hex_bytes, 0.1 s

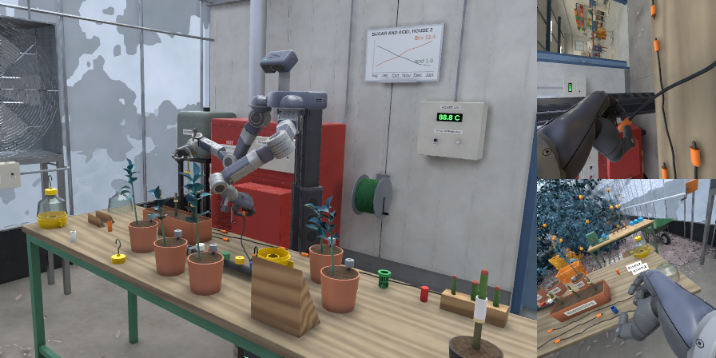R -462 341 2415, 30 54 -79, -94 0 -35, 22, tips 16 21 106, 16 73 108, 6 43 74, -10 40 66, -21 39 60. L -96 506 1881, -6 77 63, -100 0 -10, 2, tips 18 -34 106, 18 -57 107, 7 -45 62, -10 -44 55, -22 -42 51. Base. Camera 624, 0 18 98, 100 -3 0

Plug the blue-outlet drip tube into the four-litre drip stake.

800800800800800800C538008008008008008008008008008008008008008008008678098277887EB749FFF80480F8108007F5817800800800800800800800800800800800800
